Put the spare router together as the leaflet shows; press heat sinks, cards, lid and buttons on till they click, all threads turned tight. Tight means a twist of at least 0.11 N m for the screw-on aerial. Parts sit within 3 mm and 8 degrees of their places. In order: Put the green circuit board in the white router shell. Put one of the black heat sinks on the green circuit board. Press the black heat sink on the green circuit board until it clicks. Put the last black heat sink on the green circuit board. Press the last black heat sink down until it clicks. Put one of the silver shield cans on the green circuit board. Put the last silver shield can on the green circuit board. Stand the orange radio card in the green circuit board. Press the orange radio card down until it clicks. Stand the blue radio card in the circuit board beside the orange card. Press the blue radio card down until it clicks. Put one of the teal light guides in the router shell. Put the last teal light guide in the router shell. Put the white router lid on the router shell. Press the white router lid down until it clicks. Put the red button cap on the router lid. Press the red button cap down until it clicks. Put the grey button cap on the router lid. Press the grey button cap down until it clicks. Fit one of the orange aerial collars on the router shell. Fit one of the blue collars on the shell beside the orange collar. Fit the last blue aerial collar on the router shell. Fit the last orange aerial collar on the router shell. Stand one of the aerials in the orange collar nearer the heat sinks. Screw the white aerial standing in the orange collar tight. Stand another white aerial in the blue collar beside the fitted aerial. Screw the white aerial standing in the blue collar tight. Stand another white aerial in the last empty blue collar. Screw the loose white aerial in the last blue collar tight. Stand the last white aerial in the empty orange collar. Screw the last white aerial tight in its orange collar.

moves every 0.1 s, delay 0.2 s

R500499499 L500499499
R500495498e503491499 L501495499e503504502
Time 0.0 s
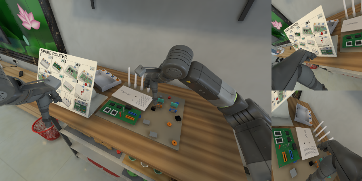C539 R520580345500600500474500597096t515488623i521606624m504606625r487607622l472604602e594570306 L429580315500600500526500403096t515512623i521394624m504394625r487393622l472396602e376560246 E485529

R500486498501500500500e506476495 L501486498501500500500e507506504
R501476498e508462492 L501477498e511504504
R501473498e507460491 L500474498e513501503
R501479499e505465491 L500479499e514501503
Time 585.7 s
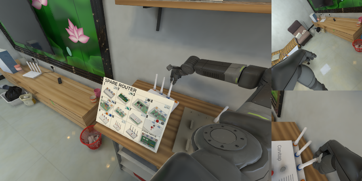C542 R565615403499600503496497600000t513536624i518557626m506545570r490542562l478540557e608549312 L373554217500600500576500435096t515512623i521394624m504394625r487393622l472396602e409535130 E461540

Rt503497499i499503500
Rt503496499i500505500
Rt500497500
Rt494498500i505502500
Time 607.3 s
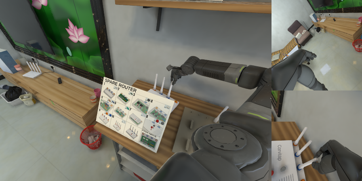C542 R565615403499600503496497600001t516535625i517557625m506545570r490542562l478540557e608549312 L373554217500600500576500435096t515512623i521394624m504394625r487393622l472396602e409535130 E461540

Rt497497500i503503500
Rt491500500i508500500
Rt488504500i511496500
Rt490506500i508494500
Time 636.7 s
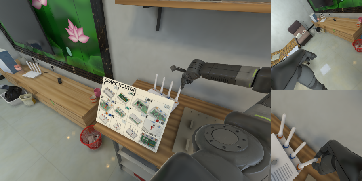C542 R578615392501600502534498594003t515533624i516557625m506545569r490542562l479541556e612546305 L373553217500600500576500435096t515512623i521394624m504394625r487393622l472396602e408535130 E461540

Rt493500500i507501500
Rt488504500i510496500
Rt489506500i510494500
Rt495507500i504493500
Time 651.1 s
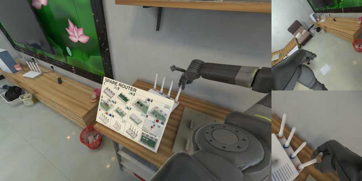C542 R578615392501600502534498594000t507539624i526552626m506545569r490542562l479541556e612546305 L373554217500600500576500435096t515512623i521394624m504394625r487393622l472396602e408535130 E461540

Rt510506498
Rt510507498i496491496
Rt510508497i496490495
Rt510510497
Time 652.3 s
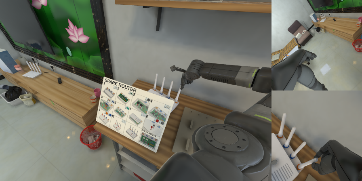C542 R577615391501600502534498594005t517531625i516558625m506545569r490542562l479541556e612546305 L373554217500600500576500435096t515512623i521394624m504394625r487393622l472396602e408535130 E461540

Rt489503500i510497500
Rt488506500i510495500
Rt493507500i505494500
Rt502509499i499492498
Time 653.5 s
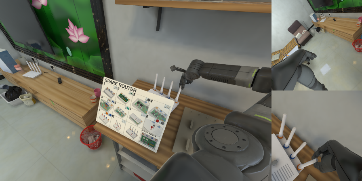C542 R578615392501600502534498594000t508538624i523553626m506545569r490542562l479541556e612546305 L373554217500600500576500435096t515512623i521394624m504394625r487393622l472396602e408535130 E461540

Ri497488495
hold
hold
Rt504498500i500503500
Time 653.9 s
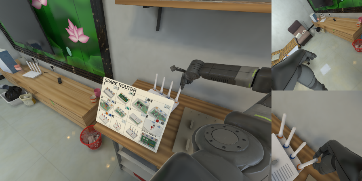C542 R578616391501600502534498594000t513534624i517555626m506545569r490542562l479541556e612546305 L373553217500600500576500435096t515512623i521394624m504394625r487393622l472396602e408535130 E461540

Rt503495500i499506500
Rt502495500
Rt496498500i504503500
Rt490502500i509499500
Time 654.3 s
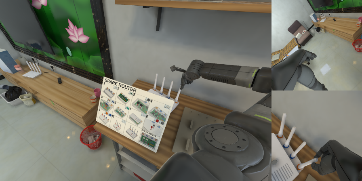C542 R577615392501600502534498594007t517530624i516559625m506545569r490542562l479541556e612546305 L373553217500600500576500435096t515512623i521394624m504394625r487393622l472396602e408535130 E461540

Rt488505500i511495500
Rt492507500i508494500
Rt499508499i501493499
Rt507510499i496490498
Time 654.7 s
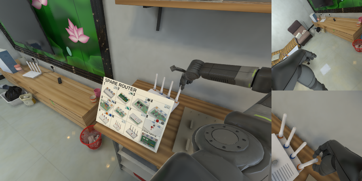C542 R577615391501600502534498594003t506532625i526557626m506545569r490542562l479541556e612546305 L373554217500600500576500435096t515512623i521394624m504394625r487393622l472396602e408535130 E461540

Rt510511498i494488496
Rt510506499i495491497
hold
Rt510506498
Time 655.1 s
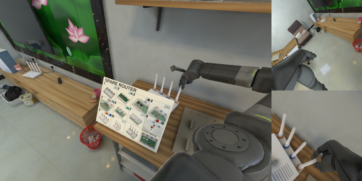C542 R578615392501600502534498594000t508539624i525552626m506545569r490542562l479541556e612546305 L373554217500600500576500435096t515512623i521394624m504394625r487393622l472396602e408535130 E461540

Rt510507498i496491496
Rt510508497i496490495
Rt510510496
Rt510511496i497489495
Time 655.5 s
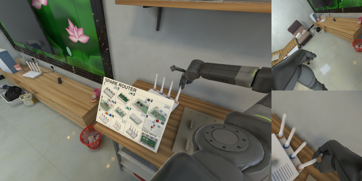C542 R578615392501600502534498594000t510536624i521554626m506545569r490542562l479541556e612546305 L373553217500600500576500435096t515512623i521394624m504394625r487393622l472396602e408535130 E461540

hold
Rt509512496
Rt505499500i499502500
Rt504496500i499505500
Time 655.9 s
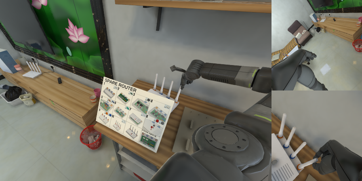C542 R578616391501600502534498594000t513535624i516555625m506545569r490542562l479541556e612546305 L373553217500600500576500435096t515512623i521394624m504394625r487393622l472396602e408535130 E461540

Rt503495500i499505500
Rt499497500i502504500
Rt492500500i507501500
Rt488504500i510497500
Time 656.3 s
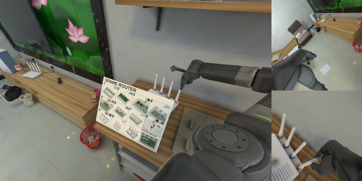C542 R577615392501600502534498594007t517530624i516559625m506545569r490542562l479541556e612546305 L373554217500600500576500435096t515512623i521394624m504394625r487393622l472396602e408535130 E461540

Rt489506500i510494500
Rt496507500i504493500
Rt504509499i498491498
Rt510511498i494488496
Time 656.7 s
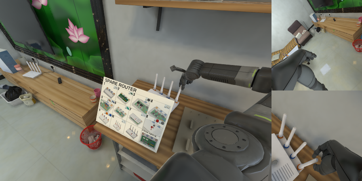C542 R577615391501600502534498594001t504534625i527556626m506545569r490542562l479541556e612546305 L373554217500600500576500435096t515512623i521394624m504394625r487393622l472396602e408535130 E461540

Rt511507499i495491497
hold
Rt510506499i496491497
Rt510507498i496491496
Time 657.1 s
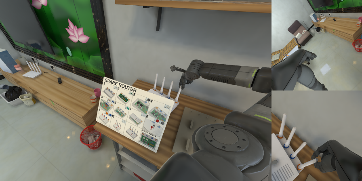C542 R578615392501600502534498594000t508539624i525552626m506545569r490542562l479541556e612546305 L373553217500600500576500435096t515512623i521394624m504394625r487393622l472396602e408535130 E461540

Rt510508497
Rt510509496i496490495
Rt510510496i496489495
Rt510511496
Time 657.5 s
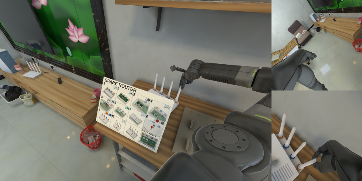C542 R578615392501600502534498594000t510536624i522554626m506545569r490542562l479541556e612546305 L373553217500600500576500435096t515512623i521394624m504394625r487393622l472396602e408535130 E461540

hold
Rt505499500i499501500
Rt504497500i499503500
Rt504495500i499505500
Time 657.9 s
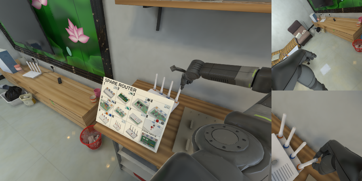C542 R578615391501600502534498594001t514534624i517555626m506545569r490542562l479541556e612546305 L373553217500600500576500435096t515512623i521394624m504394625r487393622l472396602e408535130 E461540

Rt501497500i500504500
Rt495499500i505502500
Rt489502500i509498500
Rt488506500i511495500
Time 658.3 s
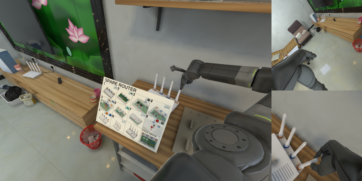C542 R577615392501600502534498594008t517530624i516560626m506545569r490542562l479541556e612546305 L373554217500600500576500435096t515512623i521394624m504394625r487393622l472396602e408535130 E461540

Rt493507500i507494500
Rt500508499i500492498
Rt508510498i495489497
Rt510511498i494488496
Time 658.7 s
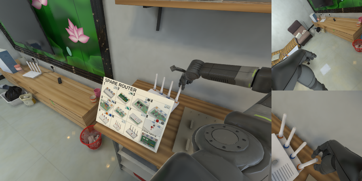C542 R577615391501600502534498594000t505535625i528555626m506545569r490542562l479541556e612546305 L373554217500600500576500435096t515512623i521394624m504394625r487393622l472396602e408535130 E461540

Rt510506499i495491497
R499500500
Rt510506498
Rt510508497i496491495
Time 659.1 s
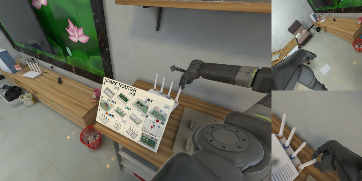C542 R577615392501600502534498594000t508538624i524552626m506545569r490542562l479541556e612546305 L373554217500600500576500435096t515512623i521394624m504394625r487393622l472396602e408535130 E461540

Rt511509497i496490495
Ri496490495
Rt510510496i496489495
Rt510511496
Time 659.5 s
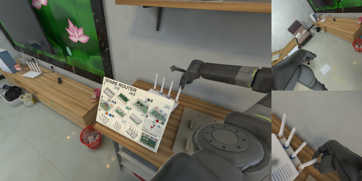C542 R578615392501600502534498594000t510536624i521554626m506545569r490542562l479541556e612546305 L373554217500600500576500435096t515512623i521394624m504394625r487393622l472396602e408535130 E461540

Rt509512496i499488496
Rt505498500i500502500
Rt504495500i500505500
Rt502495500i499505500
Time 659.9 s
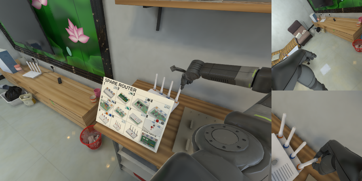C542 R578616391501600502534498594001t515534624i516555626m506545569r490542562l479541556e612546305 L373553217500600500576500435096t515512623i521394624m504394625r487393622l472396602e408535130 E461540

Rt497497500i502503500
Rt491501500i508500500
Rt488504500i511496500
Rt490506500i510495500
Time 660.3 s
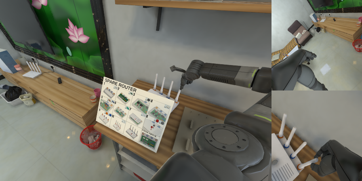C542 R577616391501600502534498594008t515530624i517560625m506545569r490542562l479541556e612546305 L373554217500600500576500435096t515512623i521394624m504394625r487393622l472396602e408535130 E461540

Rt497507499i503493499
Rt505510499i496490498
Rt510512498i493487496
Rt511506499i495491497
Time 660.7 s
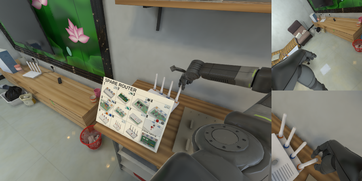C542 R578616391501600502534498594000t505536624i527553625m506545569r490542562l479541556e612546305 L373553217500600500576500435096t515512623i521394624m504394625r487393622l472396602e408535130 E461540

hold
Rt510506499i496492497
Rt510507498i496491496
Rt510508497i496490495
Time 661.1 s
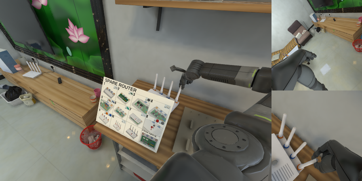C542 R578615392501600502534498594000t508538624i524552626m506545569r490542562l479541556e612546305 L373554217500600500576500435096t515512623i521394624m504394625r487393622l472396602e408535130 E461540

Rt510509497i496489495
Rt510511496
hold
hold
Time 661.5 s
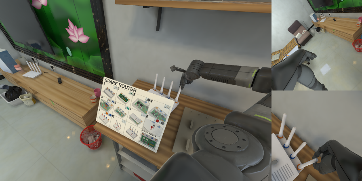C542 R578616391501600502534498594000t511535624i519555626m506545569r490542562l479541556e612546305 L373553217500600500576500435096t515512623i521394624m504394625r487393622l472396602e408535130 E461540

Rt504499500i498501500
Rt504496500i499504500
Rt504495500i499505500
Rt500497500i501504500
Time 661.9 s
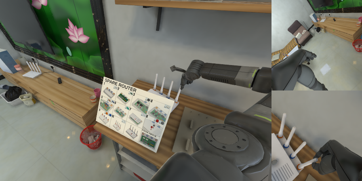C542 R578616391501600502534498594003t515532624i516557626m506545569r490542562l479541556e612546305 L373553217500600500576500435096t515512623i521394624m504394625r487393622l472396602e408535130 E461540

Rt493499500i505501500
Rt489503500i510497500
Rt488506500i510495500
Rt494507499i506494499
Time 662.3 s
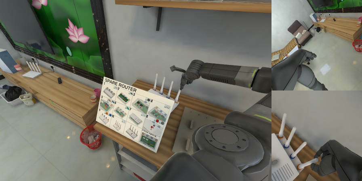C542 R577616391501600502534498594008t513530624i519560626m506545569r490542562l479541556e612546305 L373554217500600500576500435096t515512623i521394624m504394625r487393622l472396602e408535130 E461540

Rt502509499i499492498
Rt509511499i495488497
Rt510511498i494488496
Rt510505499i495491497
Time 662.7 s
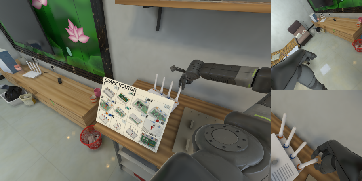C542 R578616391501600502534498594000t507539624i526552625m506545569r490542562l479541556e612546305 L373554217500600500576500435096t515512623i521394624m504394625r487393622l472396602e408535130 E461540

Rt510506498
Ri496491496
Rt510508497i496491495
Rt510509497i496490495
